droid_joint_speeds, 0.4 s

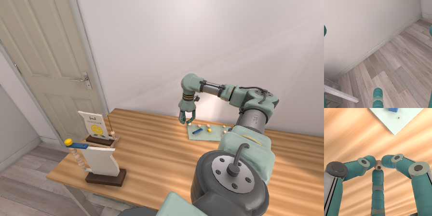R joints 89 102 -88 100 127 -112 -99, 275 -620 913, 0 -1 -100, -70 72 0, 11, tips 0 -12 147, 12 7 147, -13 7 147. L joints 4 71 62 133 -137 106 -95, 379 487 1234, 97 4 -25, 6 -100 4, 142, tips 0 82 147, 71 -41 147, -71 -41 147. Torso joints 315. Base. Head -56 33. Camera 72 -74 1371, 47 -70 -54, -83 -56 0

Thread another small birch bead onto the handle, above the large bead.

[-0.01, -0.51, 0.28, 0.04, 0.27, -0.41, 0.60, 1.00, 0.000, 0.000, 0.000, 0.000, 0.000, 0.000, 0.000, 0.000, 0.000, 0.00, 0.00, 0.00, 0.00, 0.00, 0.00, 0.00, 0.00, 0.000, 0.000, 0.000, 0.000, 0.000, 0.000, 0.000, 0.000, 0.000, 0.000, 0.000, 0.000, 0.000, 0.00, 0.00]
